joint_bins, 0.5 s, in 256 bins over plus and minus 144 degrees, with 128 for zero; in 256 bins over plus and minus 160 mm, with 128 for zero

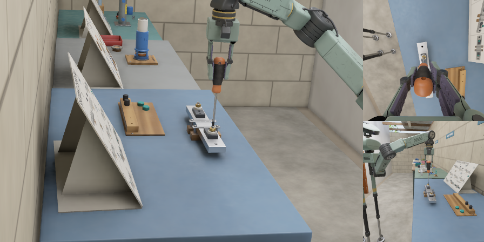R joints 63 121 -73 80 -61 109 -55, 704 -133 236, 0 1 -100, 99 -14 0, 30. Torso joints 584. Base. Camera 1107 1437 681, -18 -92 -35, -98 17 7

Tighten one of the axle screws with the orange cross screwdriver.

128 129 127 127 128 128 182 0 128 128 128 128
